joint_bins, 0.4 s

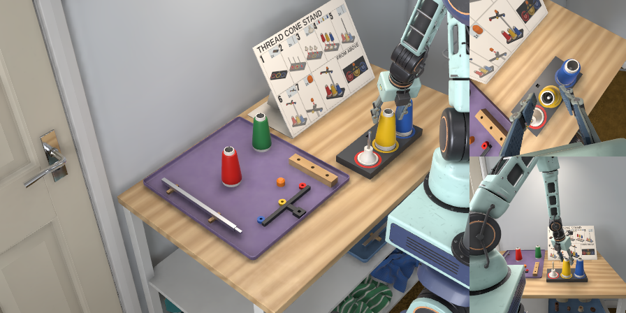R joints 51 34 14 130 50 -9 -54, 397 -296 135, 30 -25 -92, -62 -78 1, 58. Torso joints 438. Base. Camera -394 1028 1287, 56 -52 -65, -72 -69 -7

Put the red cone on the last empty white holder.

61 102 62 129 151 167 120 117 128 128 128 128
